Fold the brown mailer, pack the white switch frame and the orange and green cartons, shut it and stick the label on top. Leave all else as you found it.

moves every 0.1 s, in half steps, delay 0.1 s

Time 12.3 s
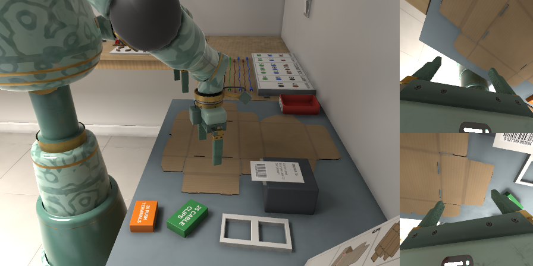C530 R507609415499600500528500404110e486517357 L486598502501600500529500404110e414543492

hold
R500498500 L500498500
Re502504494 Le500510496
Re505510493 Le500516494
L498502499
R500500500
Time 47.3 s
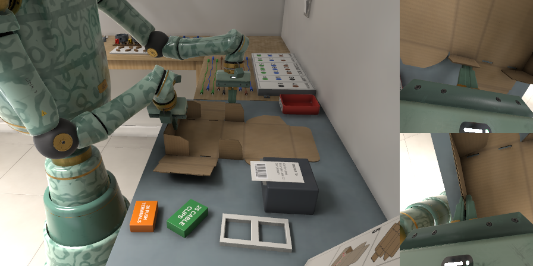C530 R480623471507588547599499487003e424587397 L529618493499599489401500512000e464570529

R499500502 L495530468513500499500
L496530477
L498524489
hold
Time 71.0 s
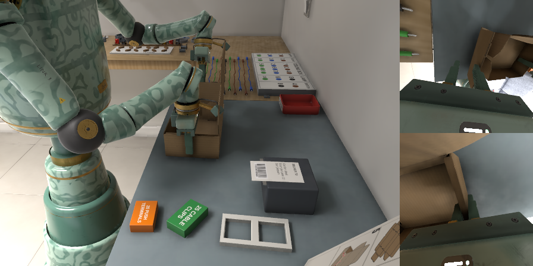C530 R494625439501600500489500401009e443578388 L504606524496593462490462408032e438569567

L496472464513502500500
L496478460513500500515
L495482457513500499500
L496486466510500497500e521500484
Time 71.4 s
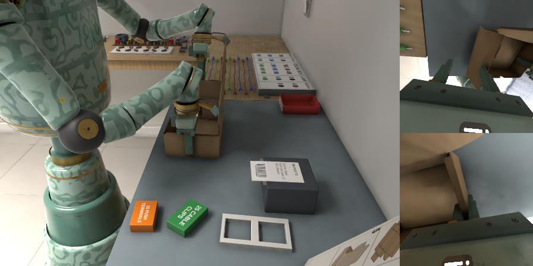C530 R494625439501600500489500401009e443578388 L503599515497596473490473404062e444566567

hold
hold
R499498502
hold
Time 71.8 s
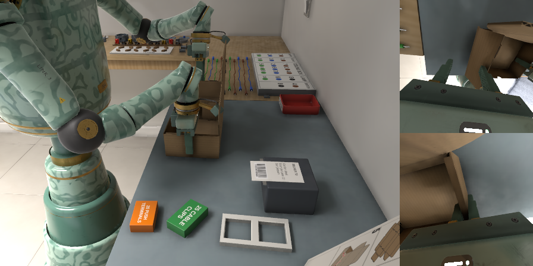C530 R494625439501600500489500401009e443578388 L502598512498597476489476404062e447566565

L497500480502500501508
L494500447506500500500
L494506431507500498500
L493518438e516522457
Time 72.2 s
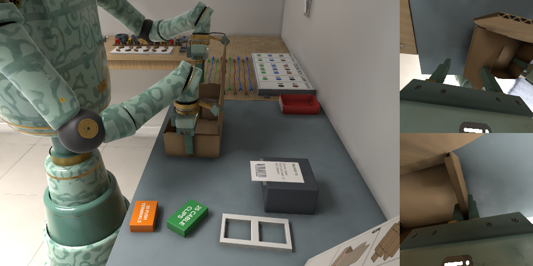C530 R494625439501600500489500401009e443578388 L502598504498598478489478403070e449566562

L492530452e501528458
L493542463e491530460
L495546468503500499497e489528462
L495546468507502498500e491526460
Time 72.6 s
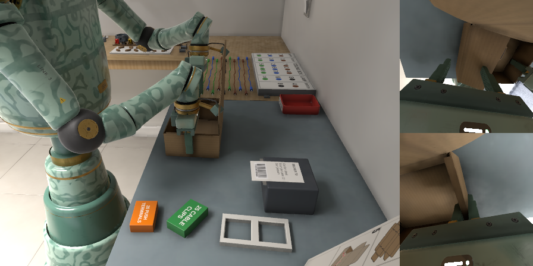C530 R494625439501600500490500401009e443578388 L501605494498598479490479403070e451571554

L495546474509502499493
L497546486513500500500
L498544499513500499490
L501542509514500497500
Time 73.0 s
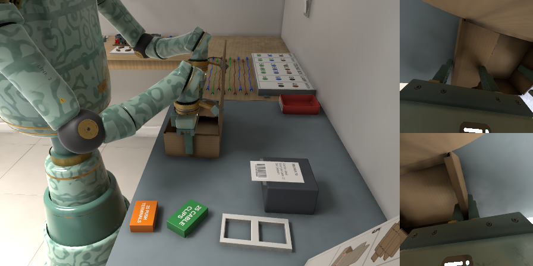C530 R494625439501600500490500401009e443578388 L500614490498599486489485402062e450575546

L500540511513500499488
L501532513513500499500
L501526513511500498492
L501518520507500498500
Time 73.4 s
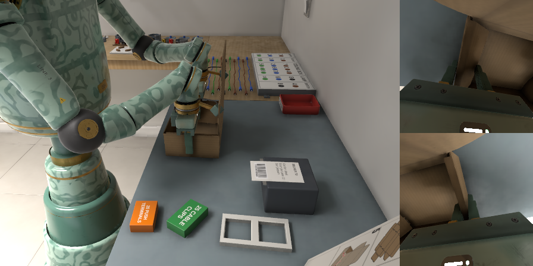C530 R494625439501600500489500401009e443578388 L501623493500600497489497401035e449577544

L501510520504500500492
L502500518
L502496518503500499490
L503492516
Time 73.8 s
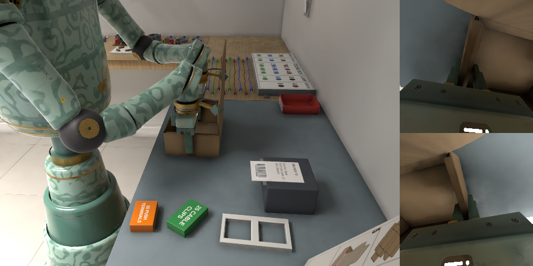C530 R494625440501600500489500401009e443578389 L501624495500600498489498401026e448577545

L501492513504500500490
hold
R501500492 L502496507504500500491
L502498505504500500491
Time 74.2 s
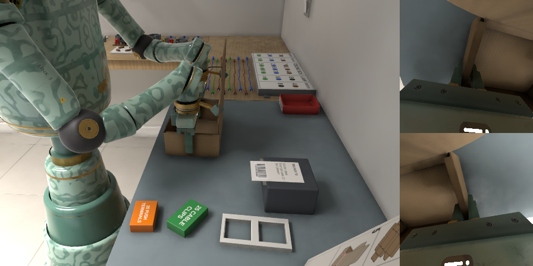C530 R494625440500600501489501401009e443578388 L501623496500600499489499401015e448576546

L501500503503500499493
L500502500503500499495
L499504497500500500495
L499512497500500500495
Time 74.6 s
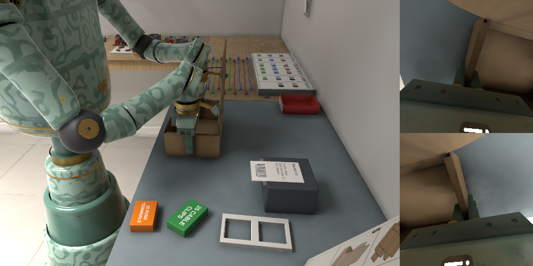C530 R494625439501600500490500401009e443578388 L501623496500600500489500401009e448576546

L500516500
L499524502
L499526502
L499526502
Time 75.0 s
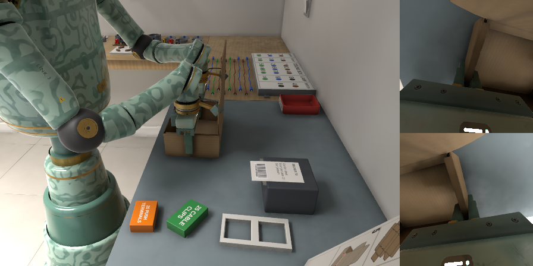C530 R494625439501600500489500401009e443577388 L501624496500600500489500401009e448576545

hold
hold
R515494501 L504508501e496506492
R532488501 L513494500
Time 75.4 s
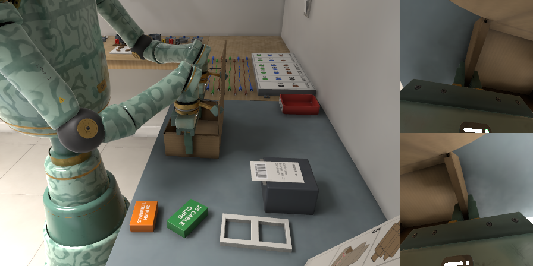C530 R494625439501600500489500401009e443578388 L501624496501600500489500401009e448576545

R549488501502498501500 L537490499500498500500
R558494500 L552492498
R549500499501500498500 L550500497500500500500
R536504501501500498517 L539506498501500498517
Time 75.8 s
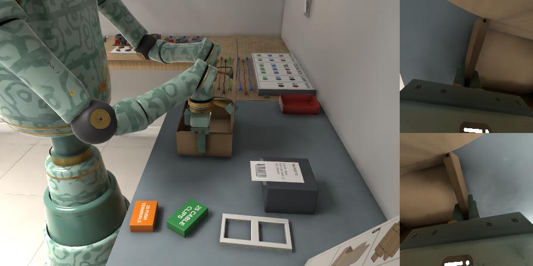C530 R504624439500600500491500400009e449574391 L510623496500600500491500400009e452575542

R519504501 L522504500
hold
hold
R498494499 L500492500
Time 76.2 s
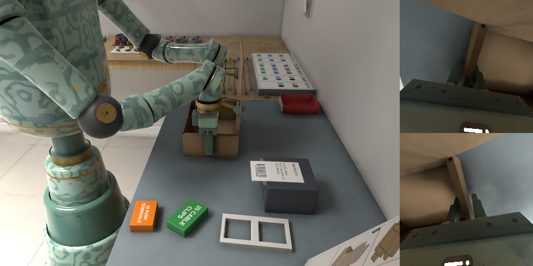C530 R508624439500600500491500400026e452572393 L513624496500600500491500400026e455574539

R498460499 L500462500
R498424499 L500426500
R500402494 L500406504
R504402482499494502503 L503406510500502500500
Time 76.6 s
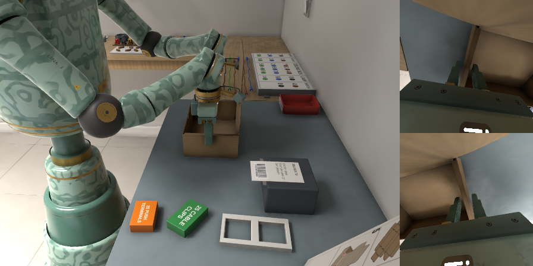C530 R508614439501600500491501400026e453571392 L513613496501600500491500400026e457572541

R514432452499474502500 L506428517501522503500
R524466424498450499500 L507454526501544503503e522464532
R530488404498438499500 L506470530499556502500e510474531
R530496398499438502505 L506478534499558502500e503482527
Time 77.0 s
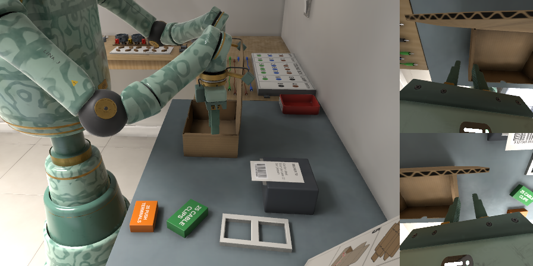C530 R512601427501600500517500401029e456566385 L515600501500600500469500405029e463565547

R531498396497438501500 L509480540500560500500e503478531
R531498396498438499503 L509482540500560500500e501480530
R531498396498438499500 L509482540500560500500e498488523
R531500396498438499503 L509482538500560500504e497488520
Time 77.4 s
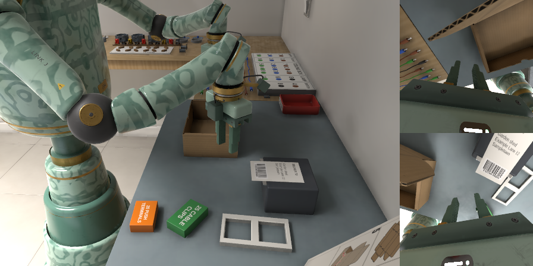C530 R518601407500600500555500416037e455564376 L516596508500600500435500424029e463560554

R531500396498438499500 L509482540500560500500e498484523
R531498394498436499503 L509482540500560500500e500476528
R532498397498436499500 L511482540500560500500
R531502401498440499500 L509482540500560500503
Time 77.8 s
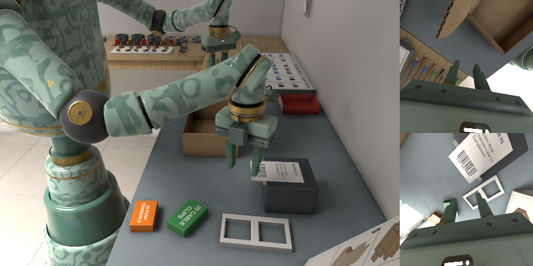C530 R526601382500600501589500455043e456560369 L519592517500600500406500466033e463557559

R524520419498452499500 L509482540500560500500e499482521
R517536444499466497500 L507484537500556500500e499482521
R510528474499482497500 L504490523500536500500
R503510493 L501496509
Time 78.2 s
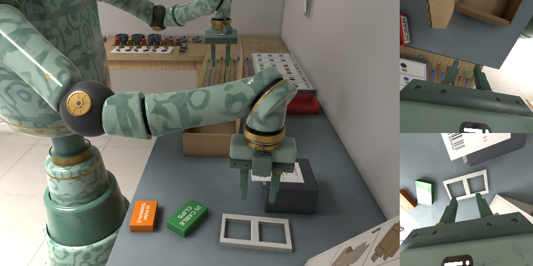C530 R531606367500600501599500484043e458554366 L520588525500600500400500504036e462553564

hold
hold
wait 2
R499500502
hold
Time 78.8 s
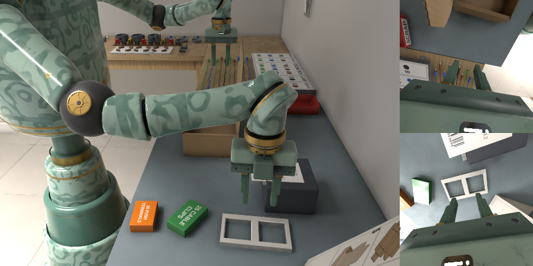C530 R531607366500600500599500486043e458554366 L521588526500600500400500509036e462553564

R499500502
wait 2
R499532502
R499564504
R499578504
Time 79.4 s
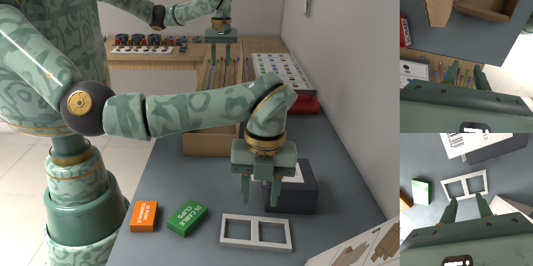C530 R531610366500600500599500486043e458555366 L520588526500600500400500509036e462553564

R499572502
R498562499
R498546499498498499469
R500524500
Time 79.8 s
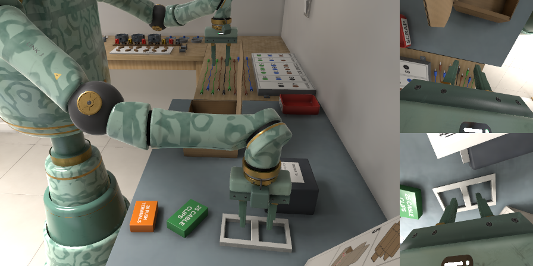C530 R531625367500600500599500486043e460556371 L521588526500600500400500509036e462553564

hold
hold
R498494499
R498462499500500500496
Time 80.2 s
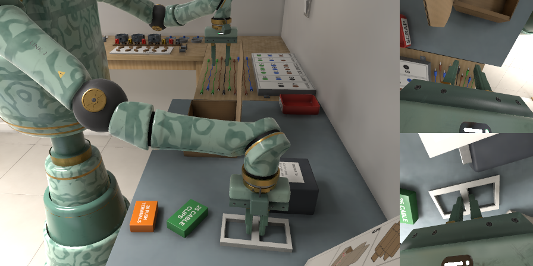C530 R531628367500600500599500487015e460556372 L520588526500600500400500509036e462553564

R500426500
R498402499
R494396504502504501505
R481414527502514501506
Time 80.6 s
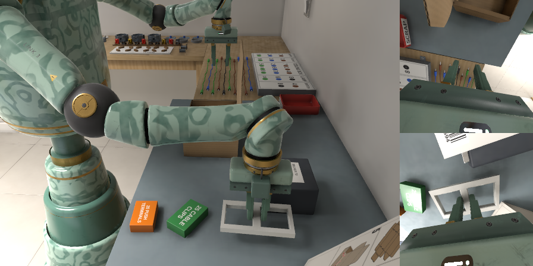C530 R531618367501600500599499487016e458556368 L521588526500600500400500509036e462553564

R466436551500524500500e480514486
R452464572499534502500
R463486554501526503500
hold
